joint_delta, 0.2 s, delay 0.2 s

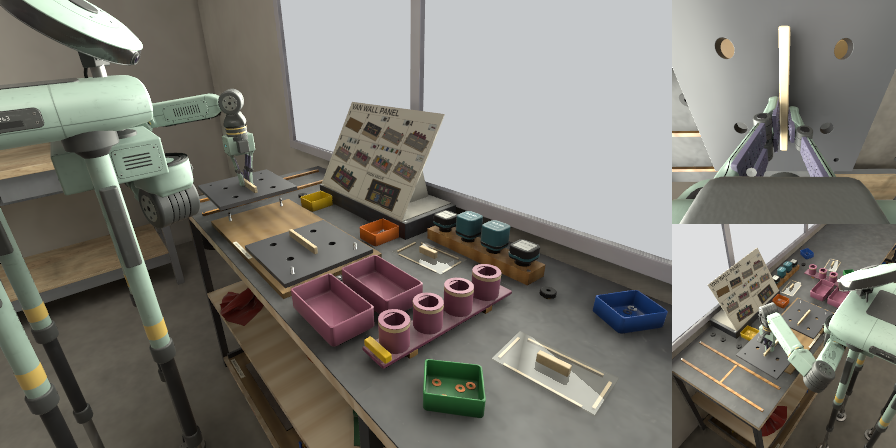R joints -107 111 65 129 59 95 -117, 491 186 123, 0 1 -100, -100 3 0, 9. Torso joints 580. Base. Camera 77 -1020 514, 48 77 -42, 83 -55 -7

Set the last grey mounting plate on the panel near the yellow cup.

R631499477575476472287491 B500500500
